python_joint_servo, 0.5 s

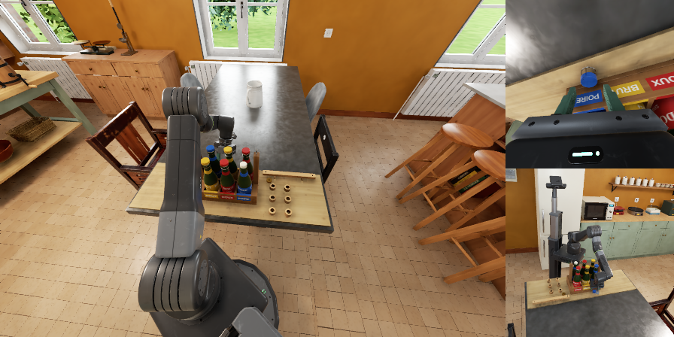R joints 47 65 55 9 83 20, 422 -433 71, -15 40 -91, -94 -34 0, 52. Torso joints 466. Base. Head -49 48. Camera -116 -62 745, 44 -50 -74, -75 -66 0
arm.servo_j([0.824, 1.140, 0.968, 0.163, 1.440, 0.342])
arm.gripper.move(0.052)
torso.move(0.466)
base.move(0.000, 0.000, 0.000)
head.move(-0.853, 0.838)

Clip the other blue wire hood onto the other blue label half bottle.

arm.servo_j([0.825, 1.170, 0.963, 0.163, 1.416, 0.337])
head.move(-0.850, 0.837)
